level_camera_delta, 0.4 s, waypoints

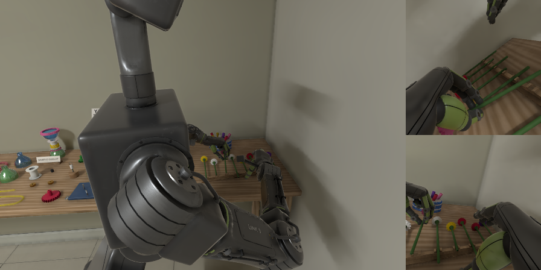R 185 521 829, -24 75 62, 42 -49 76, 96, tips 15 -12 123, 21 106 124, 4 106 125, -13 107 122, -28 104 102. L 86 582 1007, 41 91 -9, -91 41 6, 4, tips 15 -37 125, 24 -56 125, 6 -56 126, -10 -40 63, -22 -39 56. Base. Camera 637, -2 41 91, 100 4 0

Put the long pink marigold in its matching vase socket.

R500500500 L515454529525525499496t500497499i500501500m501503500r500499499l500500501 B500500500
